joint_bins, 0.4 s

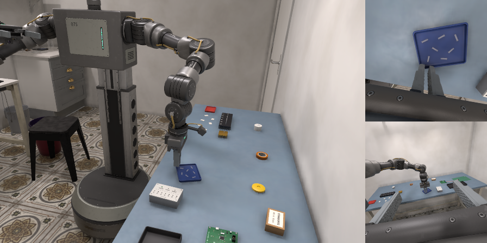R joints 50 37 -18 134 -57 6 -93, 435 -72 439, 16 98 -7, 98 -15 11, 110. L joints 76 62 -97 77 -71 -2 16, 485 549 30, 0 0 -100, 100 1 0, 9. Torso joints 760. Camera 1260 738 549, -89 -20 -40, -24 97 4

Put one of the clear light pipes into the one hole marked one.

128 128 128 128 128 128 128 255 127 129 127 119 129 131 120 22 128
